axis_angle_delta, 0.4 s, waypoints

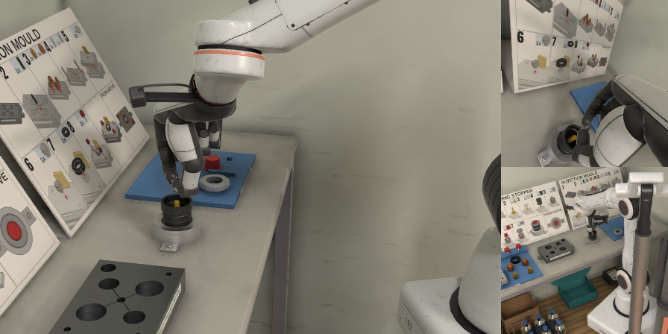R 494 -257 75, 3 -6 -100, 20 -98 6, 1, tips 25 50 154, 26 81 156, 9 64 89, -14 60 80, -31 59 73. Camera 578 710 542, -18 -89 -41, -98 19 2

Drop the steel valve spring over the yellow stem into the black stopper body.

position: 0.2 1.1 -0.4; rotation: 0.99 0.06 0.10 0.8; gripper: 0.0; thumb: 0.1 0.5 -0.2; index: 0.1 -0.5 -0.2; middle: 0.0 0.0 0.0; ring: 0.0 0.0 0.0; little: 0.1 -0.1 0.1
